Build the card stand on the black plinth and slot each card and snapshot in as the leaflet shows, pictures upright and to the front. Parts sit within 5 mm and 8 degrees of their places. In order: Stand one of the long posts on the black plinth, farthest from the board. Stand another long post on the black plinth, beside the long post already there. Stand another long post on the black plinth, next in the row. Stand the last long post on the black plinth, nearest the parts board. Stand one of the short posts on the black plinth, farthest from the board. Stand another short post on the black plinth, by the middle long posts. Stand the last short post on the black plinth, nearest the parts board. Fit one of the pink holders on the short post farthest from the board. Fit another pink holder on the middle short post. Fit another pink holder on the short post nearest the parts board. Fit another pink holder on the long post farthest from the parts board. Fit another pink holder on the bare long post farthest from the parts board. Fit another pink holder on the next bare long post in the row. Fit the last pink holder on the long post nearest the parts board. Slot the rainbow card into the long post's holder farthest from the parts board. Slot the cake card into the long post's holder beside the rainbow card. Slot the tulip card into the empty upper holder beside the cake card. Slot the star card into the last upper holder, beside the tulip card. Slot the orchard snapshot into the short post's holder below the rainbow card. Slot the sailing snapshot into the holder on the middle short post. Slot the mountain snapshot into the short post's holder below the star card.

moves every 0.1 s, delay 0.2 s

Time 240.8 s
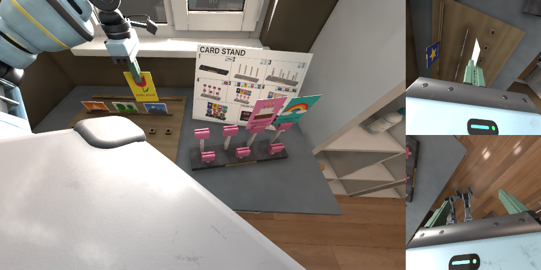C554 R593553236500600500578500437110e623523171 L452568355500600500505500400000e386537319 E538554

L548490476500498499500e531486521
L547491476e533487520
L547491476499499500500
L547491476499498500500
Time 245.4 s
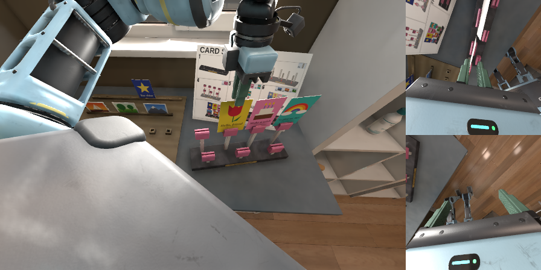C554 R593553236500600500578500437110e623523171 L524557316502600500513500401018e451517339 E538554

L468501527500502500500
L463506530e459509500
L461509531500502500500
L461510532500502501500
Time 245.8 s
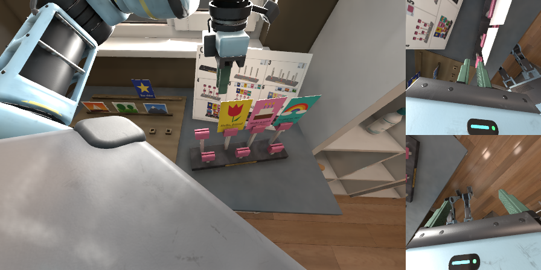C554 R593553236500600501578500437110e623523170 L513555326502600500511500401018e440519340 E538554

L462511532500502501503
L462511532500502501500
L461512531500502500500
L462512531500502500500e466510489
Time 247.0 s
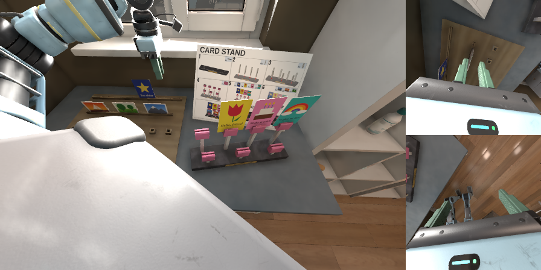C554 R593553236500600501578500437110e623523171 L463571368501600500502500400025e399534330 E538554

L463514531501502500500
L463515531501502500500
L463516530501502501500
L467516528
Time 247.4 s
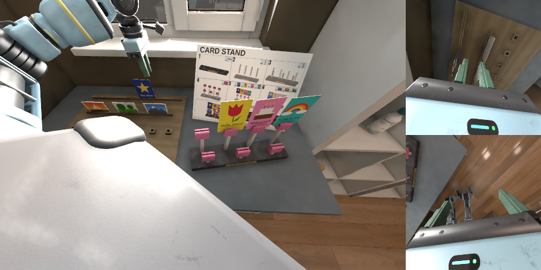C554 R593553236500600501578500437110e623523171 L447577382501600500499500400025e395536327 E538554

L472515524501501500500
L481513517500501500500
L489511510500501500500
L496507504
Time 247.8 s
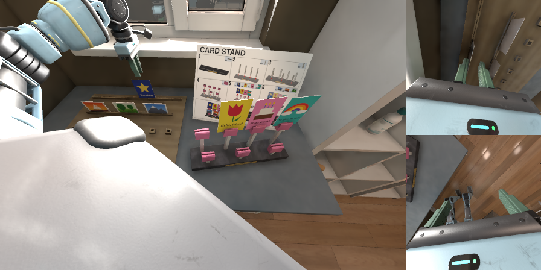C554 R593553236500600500578500437110e623523170 L433584394500600500497500400025e394538327 E538554

L499503502
hold
L500500500
hold
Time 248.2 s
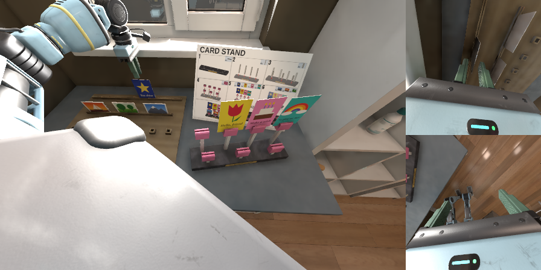C554 R593553236500600500578500437110e623523171 L431586396500600500496500400025e395539327 E538554

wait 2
L501506499
L502513498
L501518499
L500519500
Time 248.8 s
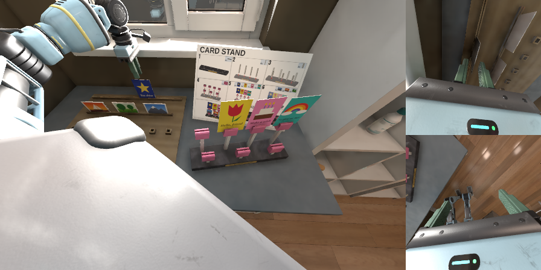C554 R593553236500600500578500437110e623523171 L431587395500600500496500400025e395539327 E538554

L500518500
L500515500
L500511500e499498500
L500507500
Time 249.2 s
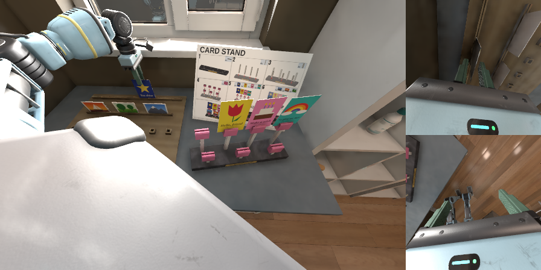C554 R593553236500600500578500437110e623523171 L431595395500600500496500400025e394540327 E538554

hold
hold
L500500500501501500476
hold
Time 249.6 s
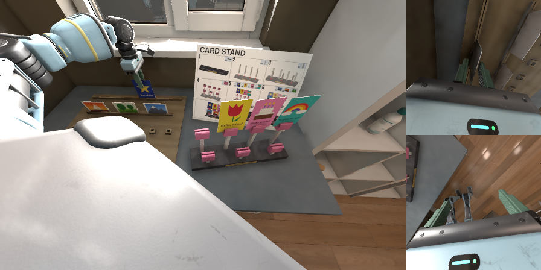C554 R593553236500600500578500437110e623523171 L431598395500600500496500400025e394540327 E538554

L500500500500500500500
hold
hold
hold
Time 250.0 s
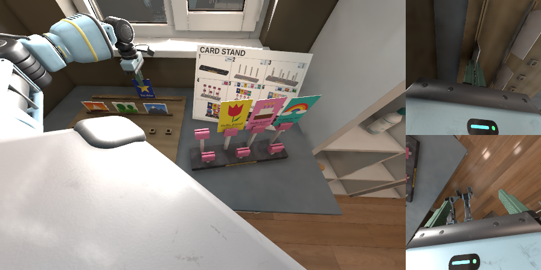C554 R593553236500600500578500437110e623523171 L431598395500600500495500400001e394540327 E538554

L500492500
L501484500
L503479498
L506478493500499500500
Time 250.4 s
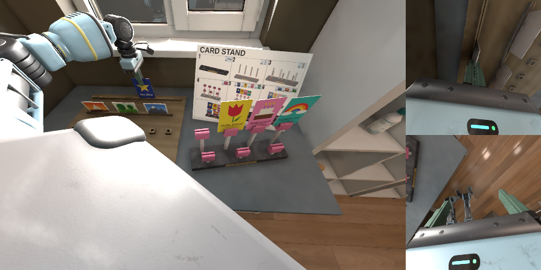C554 R593553236500600500578500437110e623523171 L431595395500600500495500400000e394540327 E538554

L513477484
L521477475500498500500
L527478469
L531480465499498500500
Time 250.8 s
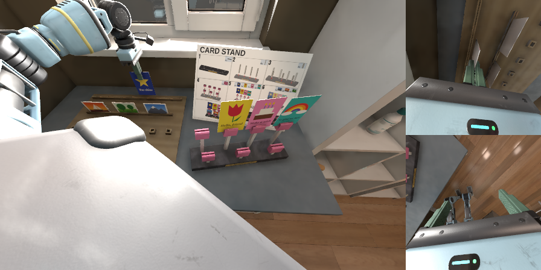C554 R593553236500600500578500437110e623523170 L436586390500600501497501400000e393539326 E538554

L532482464499497500500
L532483464
L533484463499498500500
Re500500499 L533484463499498500500e507493505
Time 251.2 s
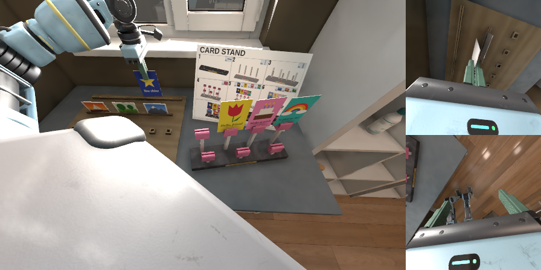C554 R593553236500600500578500437110e623523171 L449578375500600501500501400000e391538324 E538554

L533484463499498500500
L533484463499497500500
L534485463
L534485463500498500500
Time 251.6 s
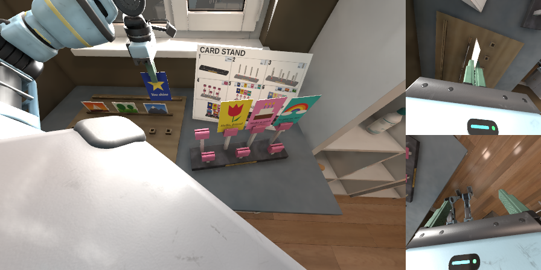C554 R593553236500600500578500437110e623523171 L464570357500600501504501400000e395535327 E538554

L533486463500498500500e522489512
L533486463499498500500e524486512
L533486463499498500500e527484512
L534486463499498500500
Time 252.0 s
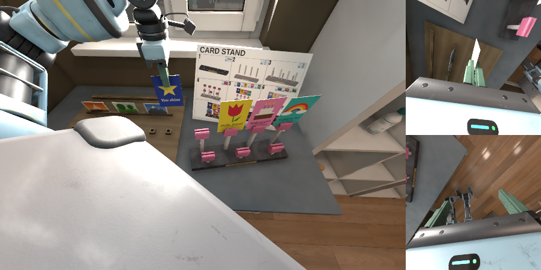C554 R593553236500600500578500437110e623523171 L477564342500600501507501400000e402532331 E538554

L534487463500498499500
L533488463500497499500
L530490465
L527493470499498500500
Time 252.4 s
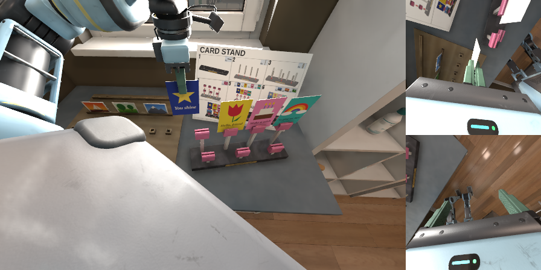C554 R593553236500600500578500437110e623523171 L493557324500600501511501401000e420523337 E538554

L519499479e523489502
L512504487
L505504494
hold
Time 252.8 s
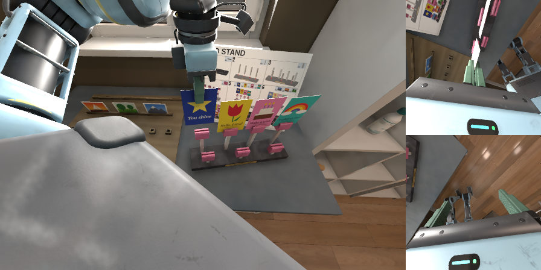C554 R593553236500600500578500437110e623523171 L501556314500600500513500401000e429519339 E538554

L501500500
hold
hold
hold
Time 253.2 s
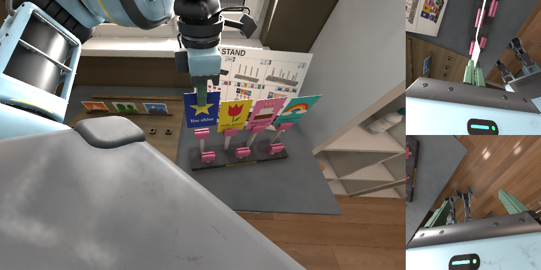C554 R593553236500600500578500437110e623523171 L502557313500600500513500401000e431519339 E538554

hold
L500507501
L500513501501499499500
L499513501
L499509500
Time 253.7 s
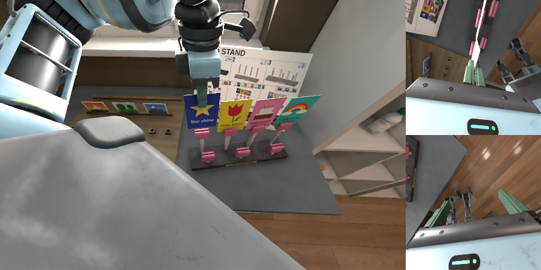C554 R593553236500600500578500437110e623523171 L502559313501600500513500401000e431519339 E538554

L500507500
L501507500
L500507500
L499508500
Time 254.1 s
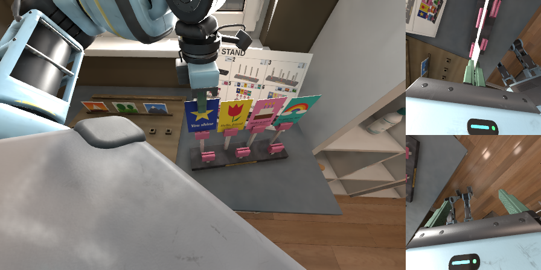C554 R593553236500600500578500437110e623523171 L502563313501600501514501401000e430522339 E538554

L500508500
L500507500
hold
hold
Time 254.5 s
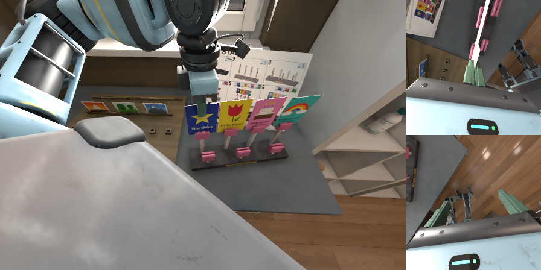C554 R593553236500600500578500437110e623523170 L502566313501600501514501401000e430523340 E538554

hold
L500502500499500500517
hold
L500501500500500500500
hold
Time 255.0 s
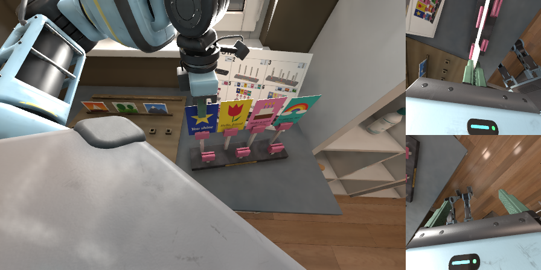C554 R593553236500600500578500437110e623523171 L502567313501600500514500401010e430524340 E538554

L500499500
hold
hold
hold
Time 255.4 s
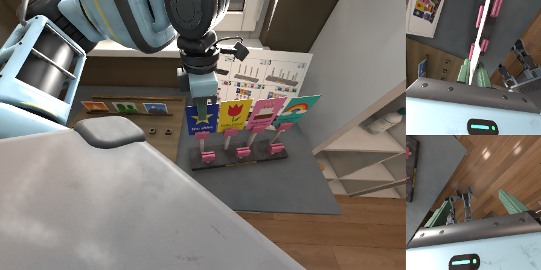C554 R593553236500600500578500437110e623523171 L502567313501600500514500401018e430524340 E538554

L500492500
L500483500
L499476500500499500500
L497472501500497499500
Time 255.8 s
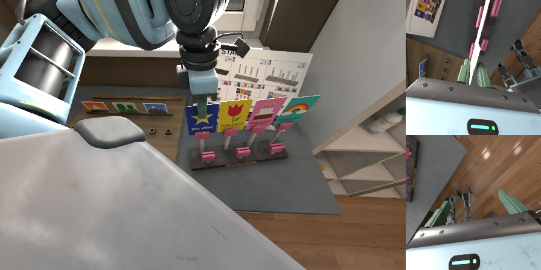C554 R593553236500600500578500437110e623523170 L502564313501600500514500401018e430523340 E538554

L488475506500493498500e483489494
L476482512501489497500
L464491519501485496500
L457499523501483496506
